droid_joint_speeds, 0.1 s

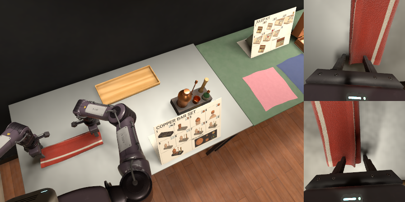R joints 77 14 -119 56 -60 10 46, 533 -141 24, -9 0 -100, 100 1 -9, 54. L joints 76 19 -116 57 -60 8 43, 533 175 22, -9 0 -100, -100 -1 9, 54. Torso joints 901. Base. Camera 13 -199 1260, 41 -25 -88, -42 -91 6

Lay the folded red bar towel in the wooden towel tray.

[-0.04, -0.02, -0.01, -0.07, 0.02, 0.02, -0.03, 0.51, -0.04, -0.03, -0.01, -0.05, 0.02, 0.00, -0.01, 0.51, 0.000, 0.000, 0.000, 0.00]
